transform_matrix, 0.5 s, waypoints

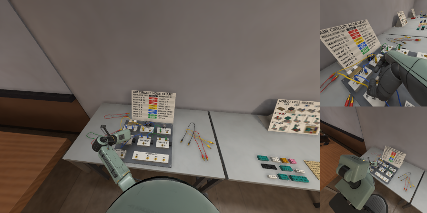R 597 312 120, 61 26 -75, 32 -95 -7, 12, tips 22 35 129, 23 78 130, 8 53 90, -14 48 80. Base. Head 3 44. Camera 111 5 889, 72 4 -70, 5 -100 0
matrix: 0.722 0.316 0.615 0.597 0.195 -0.946 0.257 0.312 0.663 -0.066 -0.746 0.120; gripper: 0.012; thumb: 0.022 0.035 0.129; index: 0.023 0.078 0.130; middle: 0.008 0.053 0.090; ring: -0.014 0.048 0.080
base: 0.000 0.000 0.000
head: 0.053 0.769

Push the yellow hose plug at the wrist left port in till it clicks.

matrix: 0.681 0.482 0.551 0.645 0.355 -0.876 0.328 0.207 0.641 -0.028 -0.767 0.140; thumb: 0.022 0.035 0.128; ring: -0.014 0.049 0.079
